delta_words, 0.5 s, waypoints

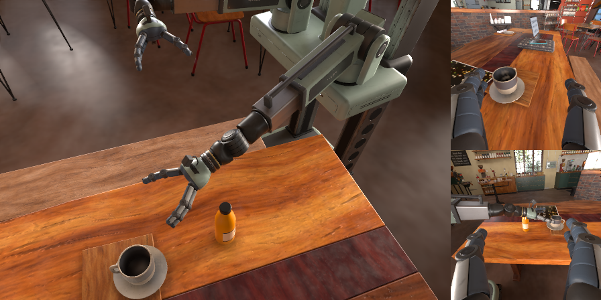R -175 560 791, 39 22 -89, -92 1 -40, 126, tips 0 -75 146, 12 74 147, -12 74 147. L -162 732 423, -79 30 -54, -55 3 83, 126, tips 0 75 145, 12 -74 147, -12 -74 147. Camera 1678, 1 78 63, 100 -1 0

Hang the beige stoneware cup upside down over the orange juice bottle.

R right 0 L left 7 down 98 near 44 tipnear 4 ccw 21 tipleft 6t500500500
